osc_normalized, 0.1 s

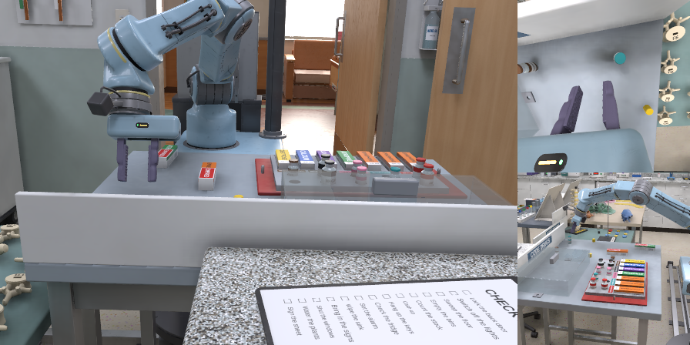R 786 -56 959, 40 2 -92, 6 -100 0, 32. Base. Camera 1495 142 1189, -95 0 -30, -1 100 3

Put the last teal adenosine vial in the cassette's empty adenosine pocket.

[0.043, -0.069, -0.041, 0.002, -0.019, 0.002, 0.11, 0.000, 0.000, 0.000]
